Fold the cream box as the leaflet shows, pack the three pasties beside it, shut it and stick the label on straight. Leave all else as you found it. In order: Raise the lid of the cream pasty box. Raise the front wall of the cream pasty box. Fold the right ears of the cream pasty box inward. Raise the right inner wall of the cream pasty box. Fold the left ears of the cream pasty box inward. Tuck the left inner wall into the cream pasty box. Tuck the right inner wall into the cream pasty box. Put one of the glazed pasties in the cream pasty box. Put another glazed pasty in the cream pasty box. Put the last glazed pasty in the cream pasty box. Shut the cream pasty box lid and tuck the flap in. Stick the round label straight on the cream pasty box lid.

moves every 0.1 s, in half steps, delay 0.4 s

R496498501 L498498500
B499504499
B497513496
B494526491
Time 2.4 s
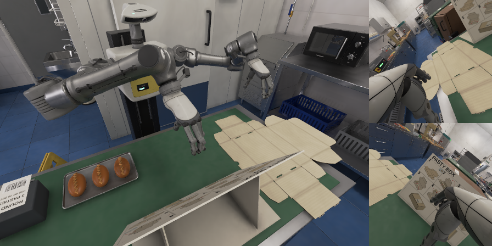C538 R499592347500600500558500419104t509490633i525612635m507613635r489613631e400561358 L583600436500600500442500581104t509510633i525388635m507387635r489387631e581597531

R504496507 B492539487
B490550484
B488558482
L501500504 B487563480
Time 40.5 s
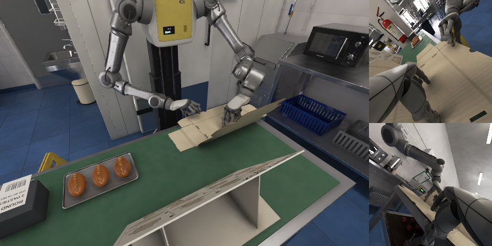C538 R512637438567571480569430480022t515524622i517577624m507547580r489543572e385604490 L555634418506599491586499551053t511496634i516401636m507453580r489457571e591583518

Li500498500
hold
L500510502
L500514500
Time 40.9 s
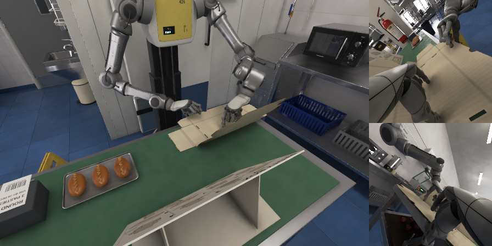C538 R512637437567572480569430480022t515524622i517577624m507547580r489543572e386604489 L556634418506599491586500551056t511498634i516400635m507453580r489457572e591583518

L500520500
L500522500
L500524500
L500526500i499497500
hold
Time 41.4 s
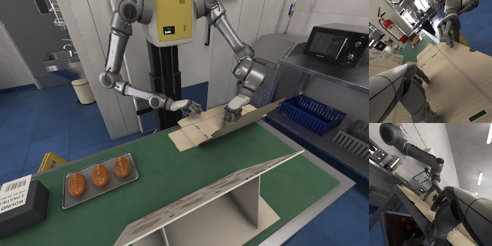C538 R512637437567572480569430480022t515524622i517577624m507547580r489543572e386604489 L556634418505599491586500551056t511498634i517400635m507453580r489457572e591583518

L502526501t500499501
Li499495500
hold
R501496498
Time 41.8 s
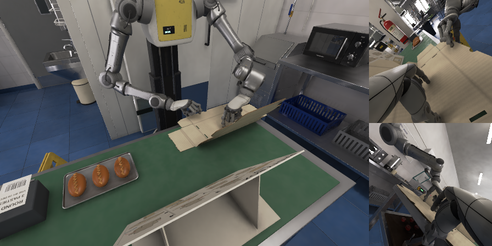C538 R512637437567571480569430480022t515524622i517577624m507547580r489543572e386604489 L555634418505599490586501551056t510499633i516401635m507453580r489457572e591584518

R504476493502500501500 L502528500
R509454485503500503500 Lt500497500i500502500m500500499r500500499
R514442476502500510500 Lt500490501i500510501m500500497r500500497
R519442470504500516500 Lt501483500i501517500m500500496
R525448461506500523500 L502528501t500484501i501515501r500500497
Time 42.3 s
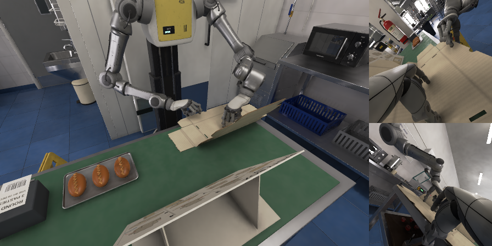C538 R512637437567572480569430480022t515524622i517577624m507547580r489543572e386604489 L556634418505599490586501551055t511498634i516401636m507453580r489457572e591583518

R531458453507500529500t501506499 Lt500487500i501511500m500500497r500500497
R538472445508498533500t501507499 Lt500492500i501507501m500500497r500500497
R537486443508498531500t501507499 Lt500495500i501505501m500500497r500500497
R534498446507500527500t501508499 Lt500497500i501503501m500500497r500499497
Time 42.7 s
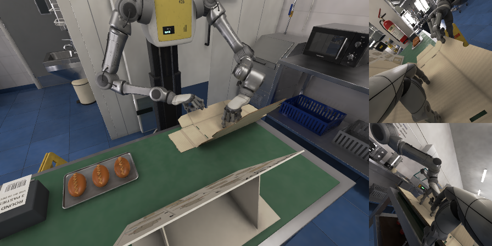C538 R515627433561577482574436478027t514519623i517577624m507547580r489543572e385601479 L555634417505599490586501551053t511497634i516402636m507453577r489456569e591583518

R529506451506500523500e541454411 Lt500498500i501502500
R525512459505500519500t501507500 Lt499500500i501501500r500499500
R522514463504500516500 Lm500500502r500500502
R515510478502498510500 Li500500501m500500503r500500503
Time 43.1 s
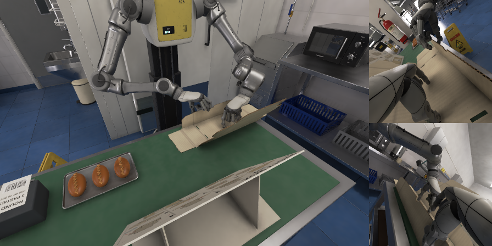C538 R521623423544589487585454475025t515521622i517577624m507547580r489543572e391593455 L555634417505599490586501551052t511495634i516402636m507453574r489456565e590583518

Lt499501500m500500504r500501503
Lr500501503
Rt500502500 Li500499500m500500502
Rt500501500 Lm500500502
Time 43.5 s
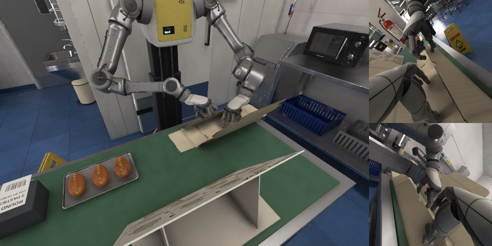C538 R525625416533594490590466473021t516526622i517577624m507547580r489543572e399586441 L555634417505599490586500551052t511496634i516402635m507453573r489456565e591584518

Rt500500499 Lr500500501
R500500498500502500500
R489488499500514502500t499495500i499504500 Lr500500501
R475478498503528505500t498491502i499507501
R462482497509534504500t497485507i499510505 Lt500502500m500500501
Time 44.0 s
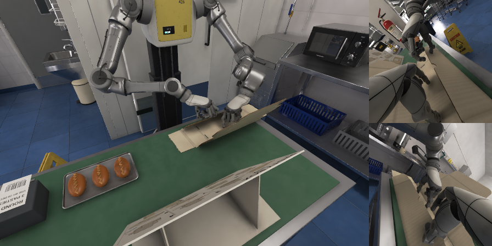C538 R525625416532594491591467474019t516527622i517577624m507547580r489543572e400584439 L555634417505599490586501551052t511495634i516402635m507453577r489457568e591584518

R458492496513532501500t496481509i500508507
R453502495518530497500t497484508i501507509
R451510496521530495500t497485503i500507506
R454516489521530495500t498487500i500512503
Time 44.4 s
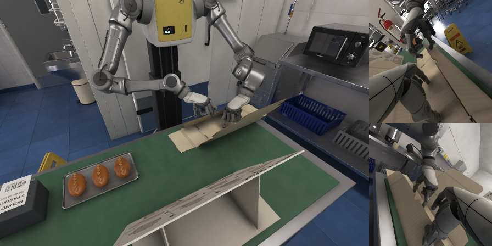C538 R521622416529595489587469462029t515520623i516583625m507547580r489543572e399587442 L555634417505599490586500551052t511495634i516401635m507453578r489457569e591584518

R458518482521528493500t499491500i500513501
R462520473523528492500t499497502i500511501
R465520468523528492500t500501502
R476514461524528496500t500502502i500501500
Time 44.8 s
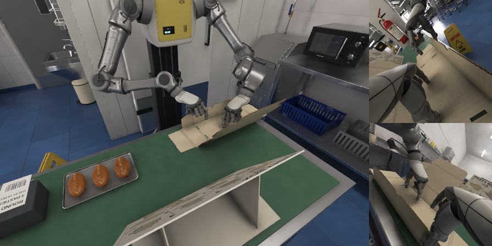C538 R512623415530595496576474440055t510499632i516594635m507547580r489543572e393591451 L555634417505599490586501551052t511495634i516402635m507453579r489457569e591583518

R491506455522528498500
R517496452525522502500t500502501
R539488457526516504500e554486443
R557486471521508503500
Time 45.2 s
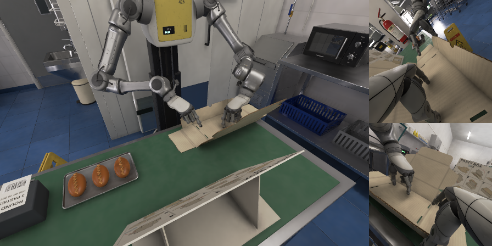C538 R504626410535594505561481423068t509494633i516608636m507547580r489543572e389594457 L555634417505599490586501551052t511495634i516402635m507453579r489457569e591583518

R562490492516502498500
R560502516511500495500t500502500
R546512525508500492500
R497512505507502496500
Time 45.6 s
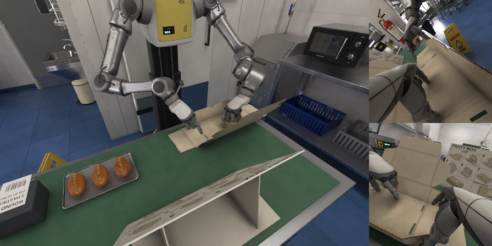C538 R508625402536592516549496413067t509494634i516607635m507547580r489543572e396593452 L555634417505599490586501551052t511496634i516402635m507453579r489457569e591584518

R446506475506502500500
R414500454507500504500
R412498448509500504500t500499500
R429498442511498503500
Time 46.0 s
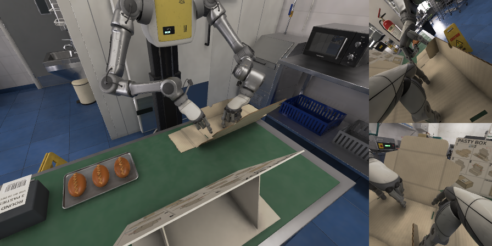C538 R518626404539589524550501413066t510496634i516607635m507547580r489543572e405594449 L555634417505599490586501551052t511496634i516402635m507453579r489457569e591584518

R454502433513496503500
R491502418515492500500
R523506414516490500500
R550504444512488499500
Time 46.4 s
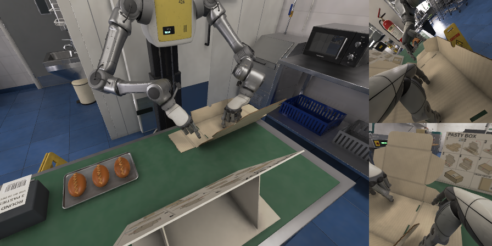C538 R502626396537588529549507413066t510496634i516607635m507547580r489543572e395589446 L555634417505599490586501551052t511495634i516402635m507453579r489457569e591584518

R559504487506486500500
R540506529500486500500
R515504550495490497500
R489498563490494492500
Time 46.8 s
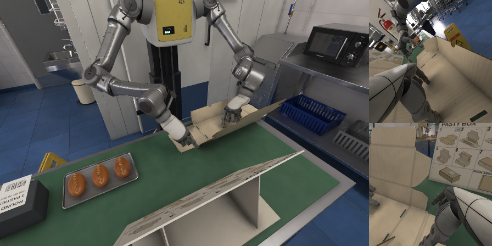C538 R502627380535584540555517418066t510495634i516607635m507547580r489543572e397579435 L555634417505599490586501551052t511496634i516402635m507453579r489457569e591584518

R480496565487498489500
R485506562485510489500
R497516554487522489500
R521520550491528490500
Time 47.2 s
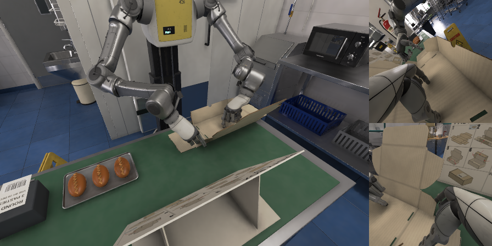C538 R508628386533584543561515423066t510495634i516608635m507547580r489543572e403579432 L555634417505599490586501551052t511495634i516402635m507453579r489457569e591584518

R541518545496526493500
R554512540499520496500i501498501
R559508537501510496500
R558506533501504496500 L503530505
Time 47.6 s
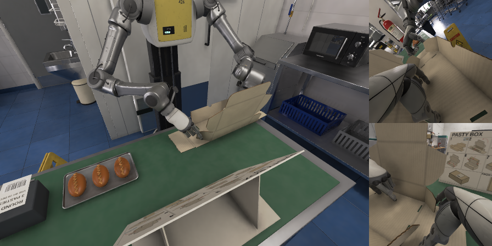C538 R506629397542585531555503416066t510495634i516608635m507547580r489543572e394588445 L555634417505599490586501551052t511496634i516402635m507453579r489457569e591584518

R558506533e545518513
R560504534501502498500
R555504529503500497500
R536504518t500498500
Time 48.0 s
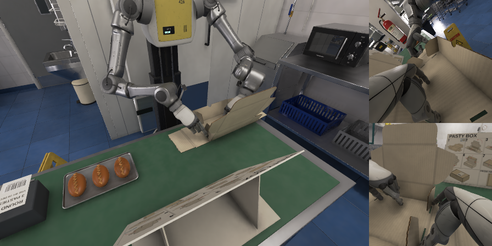C538 R515631404548584525545500411067t509494634i515608635m507547580r489543572e402599457 L555634417505599490586501551052t511496634i516402635m507453579r489457569e591584518

R514502507
Ri501501499
Rt499498500i500501500
Rt500505500i500495501m500500499r500500498
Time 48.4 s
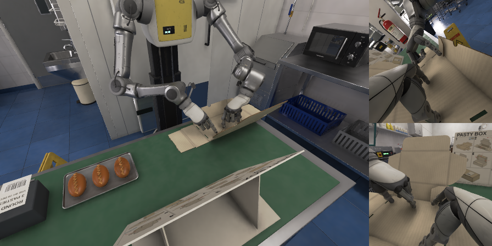C538 R526631411550582526545501411064t510496634i516606636m507547580r489543572e411602460 L555634417505599490586501551052t511495634i516402635m507453579r489457569e591583518

Rt500512501i500488502m500500496r500500497
Rt500519501i500481502r500500497
R492498494t500522500i501478501m500500497r500500497
R460496473497498503500t501532496i502468496m500500497r500500497
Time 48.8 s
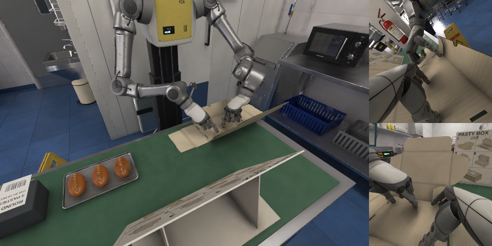C538 R527631411550582526545501411063t510498635i517606636m507547580r489543572e412603460 L555634417505599490586501551052t511495634i516402635m507453579r489457569e591583518

R427492455496496507500t500530493i502470493m500500497r500500497
R409490443494494510500t500525491i502477490m500500497r500500497
R412488446494490510500t500516491i502487491m500500497r500501497
R424486453492484508500t498509494i501493492m500500497r500501497
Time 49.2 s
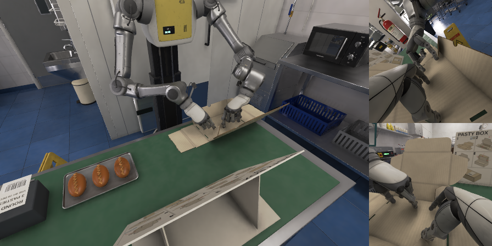C538 R526631411550582526545501411028t513520636i518581638m507547576r489544568e412603460 L555634417505599490586500551052t511495634i516401635m507453579r489457569e591583518

R439486464489480505500t496474501i498519494m500500503r500499506
R466492480491486504500t498480494i498521495r500499506
Rt498482494i498519497m500500504r500499506
Rm500500506r500500503
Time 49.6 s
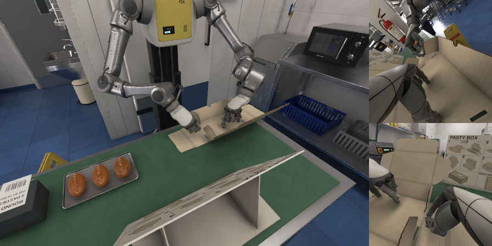C538 R508629400543587525550500413000t518545628i520557629m507547572r489544564e398595454 L555634417505599490586501551052t511496634i515402635m507453579r489457569e591583518

hold
R497498497498496500500t500499500
R482492486490486501500
R470488479484474502500
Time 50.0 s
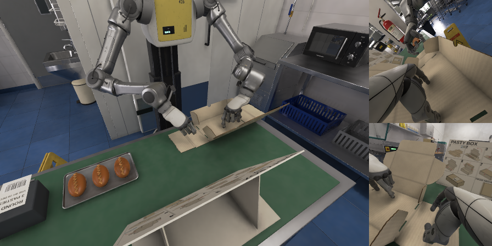C538 R502628396539589524557497418021t515525623i517577624m507547575r489543570e391589449 L555634417505599490586501551052t511496634i515402635m507453579r489457569e591583518

R463486476482468503500
R463486478480468503500
R464488480481468505500
R467492484481466505500
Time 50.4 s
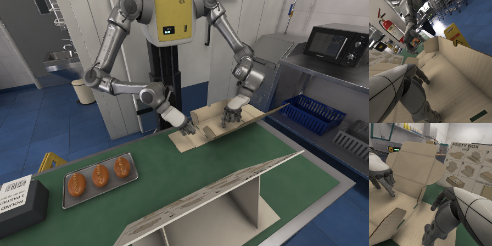C538 R499627395538590522562493422023t515523622i517578623m507547580r489543571e389587447 L555634417505599490586501551052t511496634i515402635m507453579r489457569e591583518

R471498485481468505500
R476506486480468503500
R482512486480468503500
R484518486481468505500
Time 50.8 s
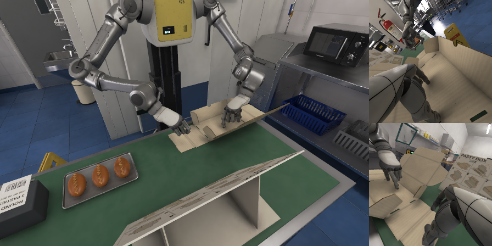C538 R491624391530594517578485440023t515523622i517578623m507547580r489543571e381574440 L555634417505599490586501551052t511496634i515402635m507453579r489457569e591583518

R489524488481468505500
R493526489479468505500
R493528489478468504500
R494524491482472503500
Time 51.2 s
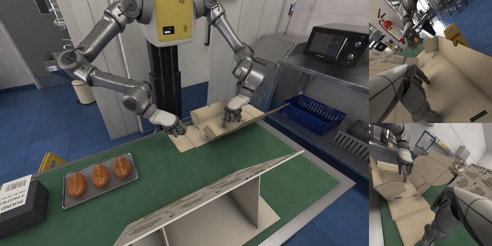C538 R486626387525596509590480462023t515523622i517578623m507547580r489543571e377563434 L555634417505599490586501551052t511496634i515402635m507453579r489457569e591583518

R497514495490484502500
hold
hold
hold
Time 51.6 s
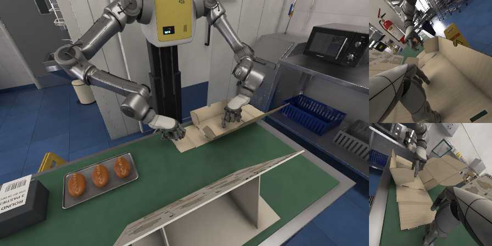C538 R484632385521598500597479486023t515523622i517578623m507547580r489543571e379558430 L555634417505599490586501551052t511496634i515402635m507453579r489457569e591583518

hold
R504502501
hold
R504502499
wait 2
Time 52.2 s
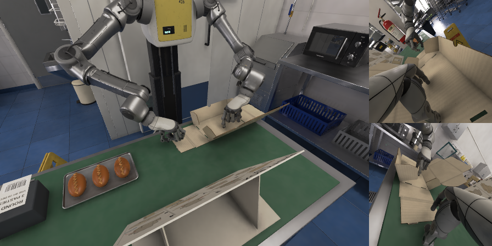C538 R484633384521598498597479491023t515523622i517578623m507547580r489543571e380557428 L555634417505599490586501551052t511496634i515402635m507453579r489457569e591583518

hold
R509514502
R516524504
R518522508
R517510508
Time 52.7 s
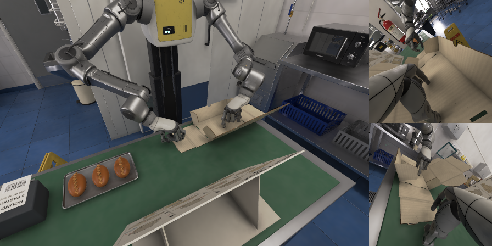C538 R484633384521598498597479490023t515523622i517578623m507547580r489543571e381557428 L555634417505599490586501551052t511496634i515402635m507453579r489457569e591583518

R515502509
R515498509500500498500t500501500
R512488507500500492500
R510480506499500488500
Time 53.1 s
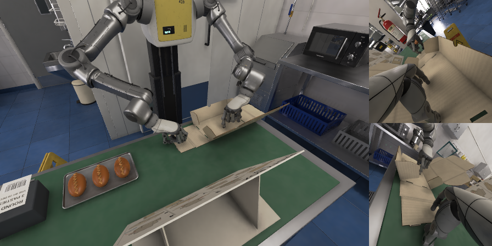C538 R487636385520598498597479490023t515523622i517578623m507547580r489543571e383560429 L555634417505599490586501551052t511496634i515402635m507453579r489457569e591583518

R508472506498500486500t501504500
R508470506498500486500t501506499
R510472508501500487500t502508499
R513474509501500489500t502509499
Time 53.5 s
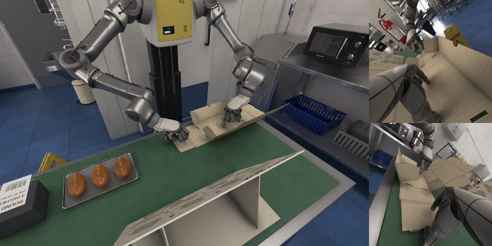C538 R488635386523597498597476491027t515520623i517578623m507547580r489543571e383561429 L555634417505599490586501551052t511496634i515402635m507453579r489457569e591583518

R519474512501500498500t502510498
R524476512501500504500t502511498e506490490
R529478515502500510500t502512498e513492486
R529484515503502512500t502513498e516498490
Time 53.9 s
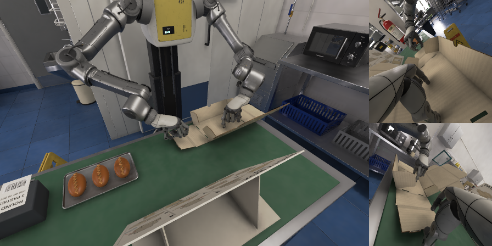C538 R489629386532595497594468491028t514518623i517578623m507547580r489543571e380559430 L555634417505599490586501551053t511496634i515403635m507453579r489457569e591583518

R524492512502502508500t502512499
R514498507t502511499
hold
Rt502510500
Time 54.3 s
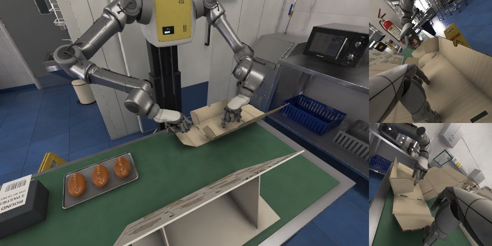C538 R492624388528596497596472492025t515522622i517578623m507547580r489543571e380557428 L555634417505599490586501551053t511496634i515403635m507453579r489457569e591584518

hold
R506502500t501508501
R499492496500500500500t501506501
R489482490
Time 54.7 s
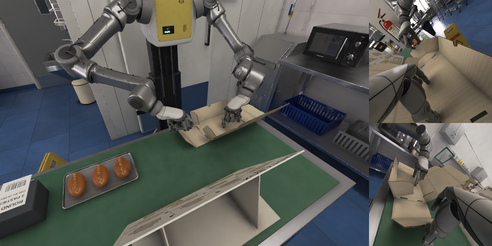C538 R493623389525597497596475491021t516525621i517578623m507547580r489543571e381557427 L555634417505599490586501551052t511496634i515402635m507453579r489457569e590583518

R478492485500498498500t501502500
R468512481500496494500t500500501
R464534482499496490500t500498500
R469548483499496488500t499496500
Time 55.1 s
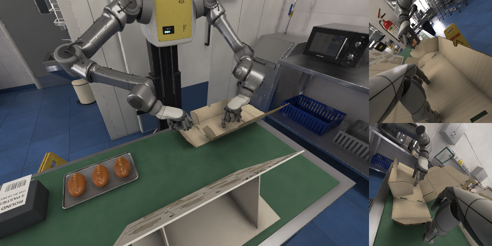C538 R493622389525597498596475491017t516529622i517578623m507547580r489543571e381556427 L555634417505599490586501551052t511496634i515402635m507453579r489457569e591583518

R484554494500496492500t499494499
R500552500501496498500t499495500
R517540508500496500500
R524528512500496502500
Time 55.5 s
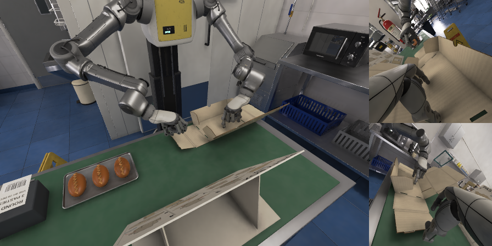C538 R486625385530595498595470493017t516530622i517578623m507547580r489543571e378553428 L555634417505599490586501551052t511496634i515402635m507453579r489457569e591583518

R532514519499494502500
R534502518500494500500
R530490521500490492500
R523476517501486481500
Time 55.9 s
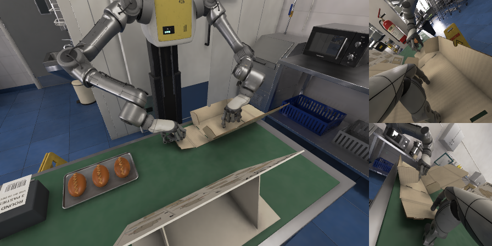C538 R487635386533594499594467496022t515524622i517578623m507547580r489543571e381560430 L555634417505599490586501551052t511496634i515402635m507453579r489457569e591583518

R516462514502480475500
R516452514501478473500
R523438519497478482500e505502497
R535428522494480493500
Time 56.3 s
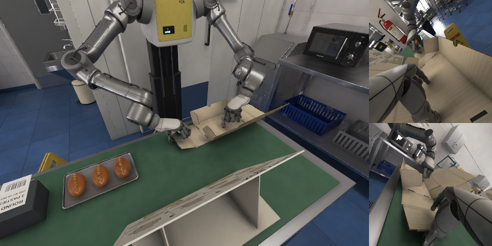C538 R492634389535594500594465502024t515523622i517578623m507547580r489543571e384563429 L555634417505599490586501551052t511496634i515402635m507453579r489457569e590583518

R544428526489482507500t501502499
R552436532487484516500
R561446536485486522500
R566456541484488525500
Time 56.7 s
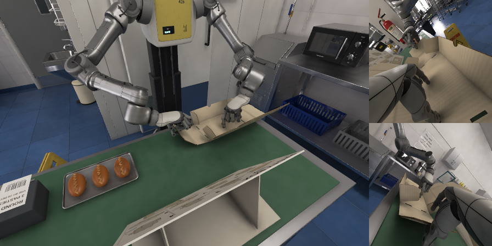C538 R497623393548587506586451515024t515523623i517578623m507547580r489543571e384567432 L555634417505599490586501551052t511496634i515402635m507453579r489457569e591583518

R575466543484490525500t501502500
R575474543485494520500
R551484528491498513500
R520494513
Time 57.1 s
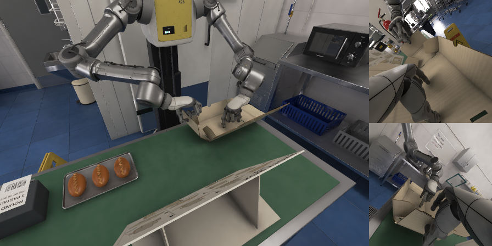C538 R507611399537593502589464529023t515523622i517578623m507547580r489543571e388556423 L555634417505599490586501551052t511496634i515402635m507453579r489457569e591583518

hold
R500502500500500498500
hold
hold
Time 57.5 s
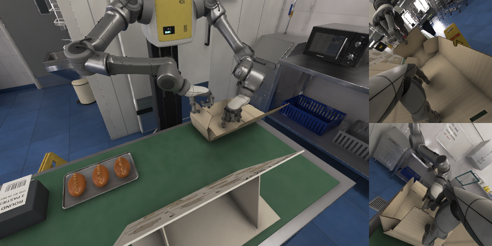C538 R518607406525597495591478535022t515524622i517578623m507547580r489543571e399551416 L555634417505599490586500551052t511495634i515402635m507453579r489457569e591583518

R507474502496498507500t500499500i500502500 Lr500500501
R514450507491496513500t499494501i499505501 L503522505t499504500i501497500
R530452511490494517500t498490505i499508504 L505484511t499507500i501493500m500500501r500500501
R544478518493492520500t496483508i499510507 L504440516t499509500i501491500r500500501
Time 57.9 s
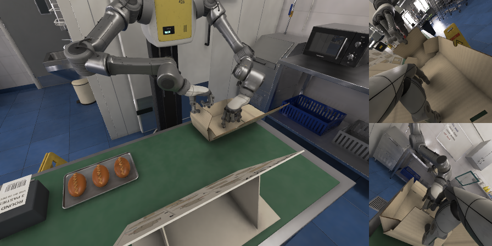C538 R518607406526596495591477535022t515524622i517578623m507547580r489543571e399551416 L555634417505599490586501551052t511496634i515402635m507453579r489457569e591584518

R561510528495488522500t497484508i500510509 L502398516502496500500t499506500m500500501
R566538533499488521500t498489505i500508507 L499390521502494500500
R554566527500490516500t499493502 L503408526502490501500
R535584514501494510500t499496500i500502502e564532506 L503434528501482506500
